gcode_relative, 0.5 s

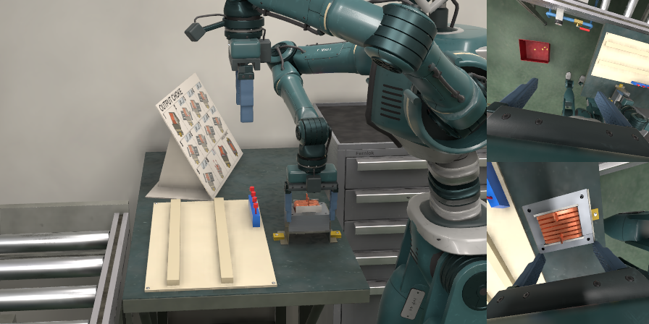R 253 -163 73, 0 -7 -100, -100 0 0, 91. L 430 235 442, 0 0 -100, 0 -100 0, 110. Base. Camera 516 1585 788, -6 -95 -31, -100 6 -1

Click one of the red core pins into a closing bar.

T1 G91 G1 X18.5 Y4.5 Z23.1 A-0.9 B0.5 C-8.3 S49.4
